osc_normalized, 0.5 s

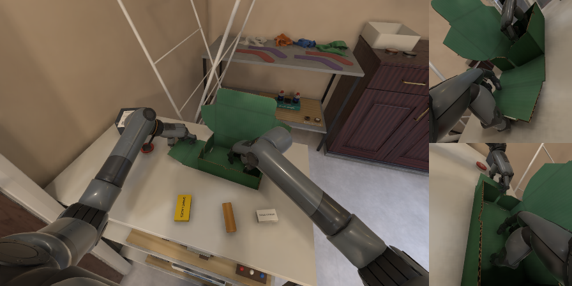R 586 67 819, 1 0 -100, 57 82 1, 29, tips 17 15 123, 26 78 125, 6 44 75, -13 40 66. L 635 313 809, 26 -14 -96, -52 81 -26, 25, tips 17 -18 108, 27 -75 109, 6 -44 75, -13 -40 67. Base. Head 17 45. Camera 124 23 1385, 68 21 -70, 29 -96 0

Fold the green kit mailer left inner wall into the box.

[0.000, -0.003, 0.000, 0.000, 0.000, 0.000, 0.45, 0.001, 0.000, 0.006, 0.000, 0.000, 0.000, 0.000, 0.000, 0.000, 0.000, 0.000, 0.000, -0.010, -0.185, 0.372, -0.010, -0.031, -0.014, 0.47, 0.000, 0.000, 0.000, 0.000, 0.000, 0.000, 0.000, 0.000, 0.000, 0.000, 0.000, 0.000, 0.000, 0.000, 0.001, 0.000, 0.000]
